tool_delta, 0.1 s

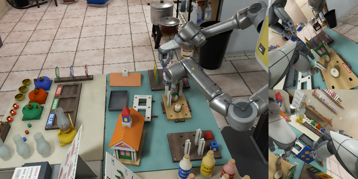R 129 761 1128, -11 99 -3, -99 -11 -5, 0, tips 17 44 134, 18 57 135, 7 48 68, -11 47 60. L 158 853 1018, 0 100 3, 9 3 -100, 19, tips 15 -26 134, 17 -76 135, 7 -46 79, -11 -43 71. Base. Camera 1008, -3 64 77, 100 5 0

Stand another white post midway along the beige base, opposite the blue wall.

R538488497500500500500t506541475i510457471m500499500r500499500 L513542494500500500494t500497499i500503499m500499501r500500500 B500500500
